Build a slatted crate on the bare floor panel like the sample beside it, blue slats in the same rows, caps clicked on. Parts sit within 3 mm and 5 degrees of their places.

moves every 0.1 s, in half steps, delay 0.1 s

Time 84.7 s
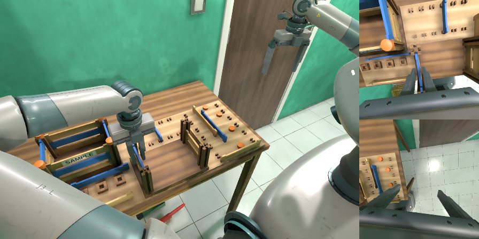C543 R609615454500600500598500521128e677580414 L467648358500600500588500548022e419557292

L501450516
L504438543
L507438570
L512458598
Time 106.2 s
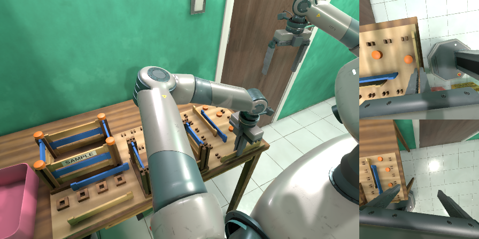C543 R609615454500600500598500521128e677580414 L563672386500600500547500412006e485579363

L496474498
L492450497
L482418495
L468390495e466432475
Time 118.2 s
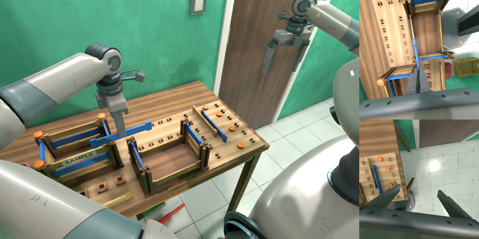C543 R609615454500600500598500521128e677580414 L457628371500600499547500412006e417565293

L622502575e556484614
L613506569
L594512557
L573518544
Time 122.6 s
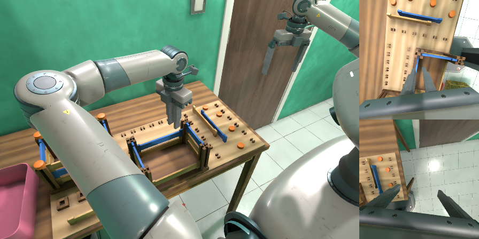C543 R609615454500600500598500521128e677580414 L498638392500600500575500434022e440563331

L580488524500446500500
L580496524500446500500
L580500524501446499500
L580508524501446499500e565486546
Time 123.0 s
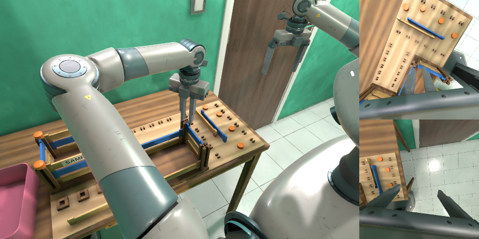C543 R609615454500600500598500521128e677580414 L511635396500600500591500459022e449559338

L578520523501446499500e566494548
L578534523500446500500
L578550523500446500500
L580560524500446500500
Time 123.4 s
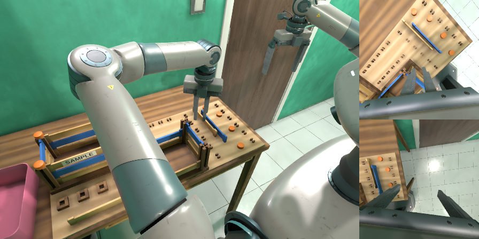C543 R609615454500600500598500521128e677580414 L523638400500600500599500487022e459557345

L580566524503446500500
L580568524503446500500
L578568523503446500500e576530547
L577568521501448499500
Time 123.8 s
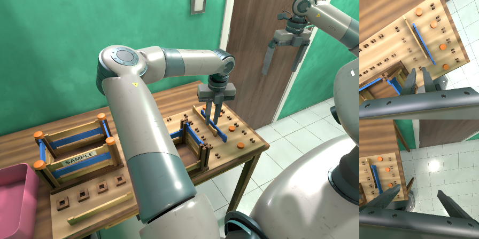C543 R609615454500600500598500521128e677580414 L536648404499600500599501516022e470561353

L567560520501454499500
L556552516501462499500
L538536511501474499500
L524522505500484500500
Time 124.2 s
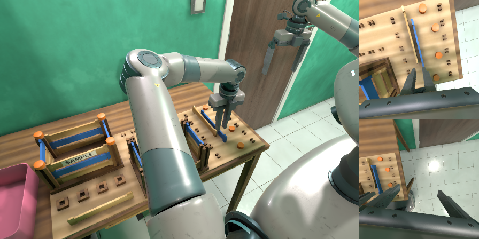C543 R609615454500600500598500521128e677580414 L547658407500600500591500541022e481566359

hold
hold
hold
hold
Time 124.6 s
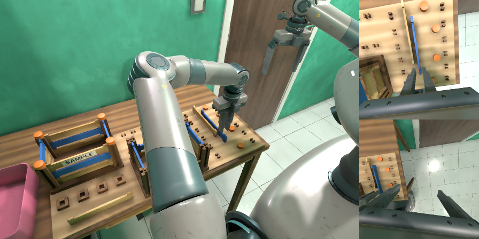C543 R609615454500600500598500521128e677580414 L550661408500600499588501547022e484568361

L500508497501500499500
L501520499
L501540499
L501556499
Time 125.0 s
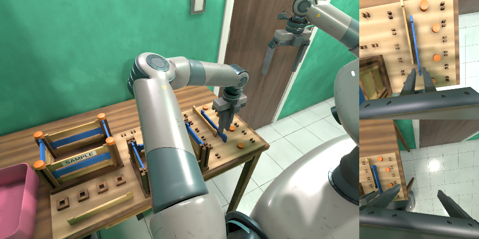C543 R609615454500600500598500521128e677580414 L550663409500600500588500547022e484568361

L500558497e510534510
L499546499e507526507
L500528497
L500514497
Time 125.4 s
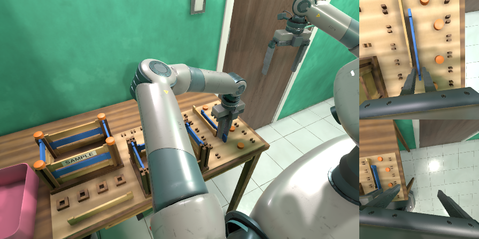C543 R609615454500600500598500521128e677580414 L550671409500600500588500547022e485573362

L500506497
hold
hold
L500498497501500501478
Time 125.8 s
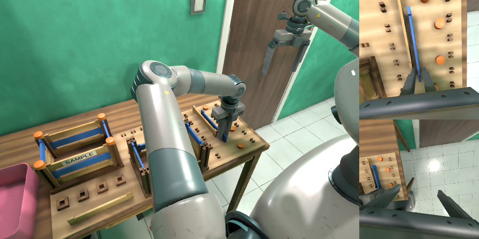C543 R609615454500600500598500521128e677580414 L550673409500600500588500547022e485574362

hold
hold
hold
hold
L499494499
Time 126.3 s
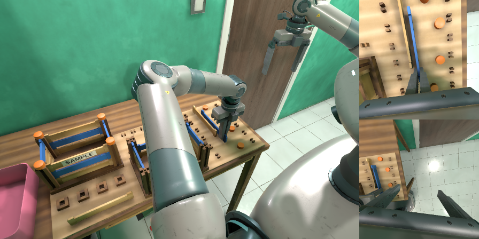C543 R609615454500600500598500521128e677580414 L550673409500600500588500547006e486574362

L499486499
L497462497
L493438493500502500500
L485416481500510500500
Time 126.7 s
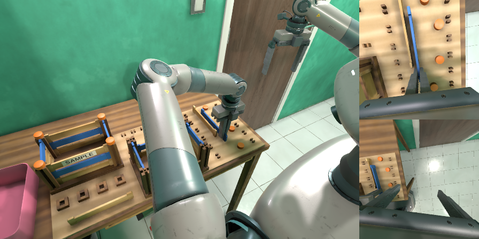C543 R609615454500600500598500521128e677580414 L550670409500600500588500547006e485573362

L473404468499520499500
L455402454500532500500e442440461
L441408440500540500500e430442453
L431414431500546500500e420448446
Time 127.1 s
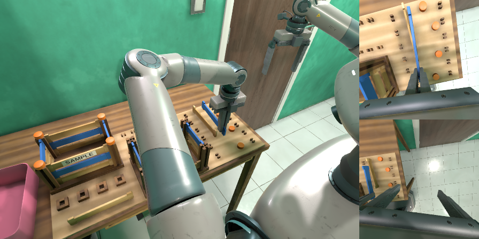C543 R609615454500600500598500521128e677580414 L546656404500600501593500537006e480565358

L426418426499550499500e415454440
L424422423497552500500
L422424422499554501500
L424430421499554501500
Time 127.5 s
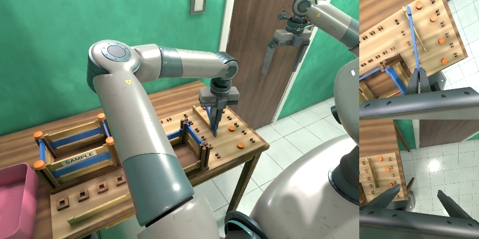C543 R609615454500600500598500521128e677580414 L534643394500600501599499511006e466557349

L424436421499554501500
L422450422499552501500
L422462422499552501500
L422476422500552500500e424504426
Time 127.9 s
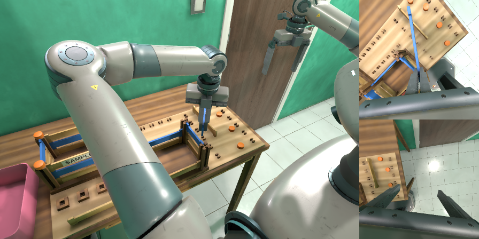C543 R609615454500600500598500521128e677580414 L522634382500600501598500482006e452553338

L422484422500554500500e425508425
L422492422500554500500
L422494422499554501500
L422496422499552501500
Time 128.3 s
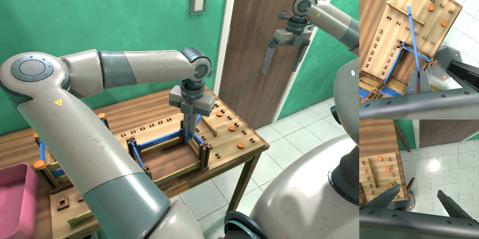C543 R609615454500600500598500521128e677580414 L510632371500600501589500455006e440553326

L424496423499552501500
L422496422499552501500
L425496422500552500500e440526406
L427498424500552500500e444526404
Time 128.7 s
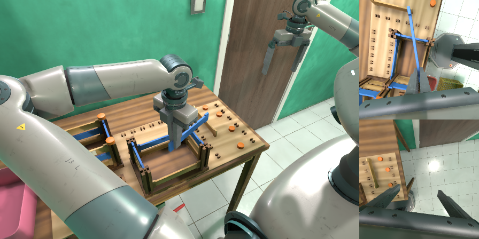C543 R609615454500600500598500521128e677580414 L498631360500600501573500432006e429557313

L429502426500550500500e451526406
L440510438499542501500
L452516451499532501500
L470516468499520501500
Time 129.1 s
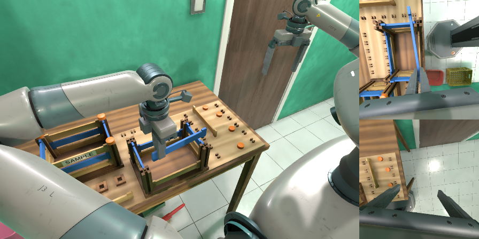C543 R609615453500600500598500521128e677580414 L487632349500600501553500415006e420561299

L484514482
hold
L499504496500502500500
hold
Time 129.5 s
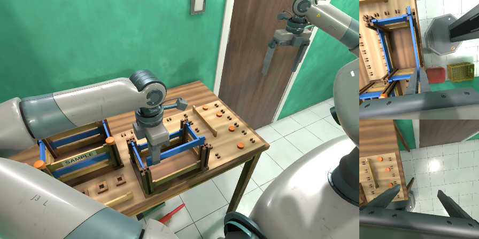C543 R609615454500600500598500521128e677580414 L484634347500600500548500412006e417564294

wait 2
L497500497
L497504497
L497508497
L497510497
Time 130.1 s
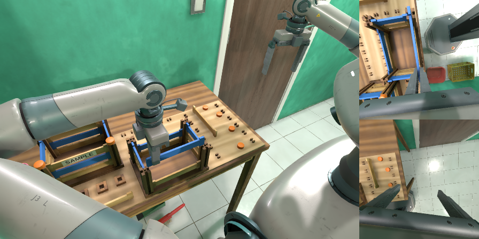C543 R609615454500600500598500521128e677580414 L484635347500600500547500412006e417564294

L499512499
L500514497
L500514497
L500514497
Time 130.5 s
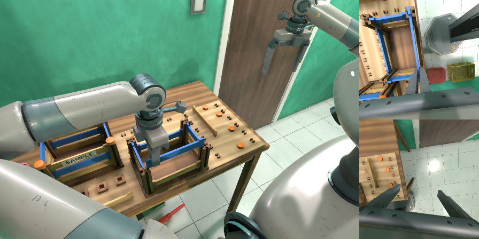C543 R609615454500600500598500521128e677580414 L484637347500600500547500412006e417565294

L500514497
L500512497
hold
hold
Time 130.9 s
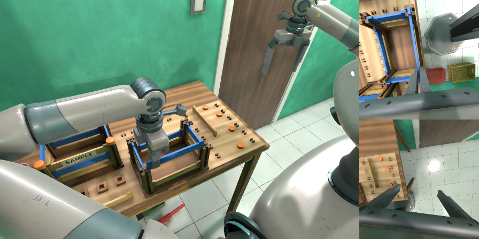C543 R609615454500600500598500521128e677580414 L484639347500600500547500412006e417567295

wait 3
L500502497
L499514499
L499534499
L499566499
